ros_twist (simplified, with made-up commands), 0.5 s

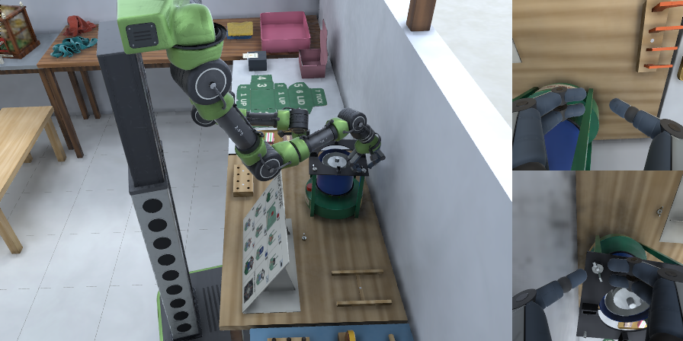R 637 -80 252, -1 1 -100, -100 6 1, 27, tips 0 -23 130, 12 21 131, -12 21 130. L 472 178 151, 0 0 -100, 36 93 0, 30, tips 0 24 130, 12 -23 131, -12 -23 130. Base. Camera 7 -1213 1327, 15 74 -65, 97 -23 -4

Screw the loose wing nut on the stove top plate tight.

right_twist: {linear: {x: 0.000, y: 0.000, z: -0.015}, angular: {x: 0.00, y: 0.00, z: 0.00}}
right_gripper: {position: 0.010}
right_thumb: {thumb_x: 0.000, thumb_y: 0.014, thumb_z: 0.000}
right_index: {index_x: 0.000, index_y: -0.013, index_z: 0.000}
right_middle: {middle_x: 0.000, middle_y: -0.013, middle_z: 0.000}
left_twist: {linear: {x: 0.000, y: 0.000, z: 0.000}, angular: {x: 0.00, y: 0.00, z: 0.00}}
left_gripper: {position: 0.030}
left_thumb: {thumb_x: 0.000, thumb_y: 0.000, thumb_z: 0.000}
left_index: {index_x: 0.000, index_y: 0.000, index_z: 0.000}
left_middle: {middle_x: 0.000, middle_y: 0.000, middle_z: 0.000}
cmd_vel: {linear: {x: 0.000, y: 0.000}, angular: {z: 0.000}}
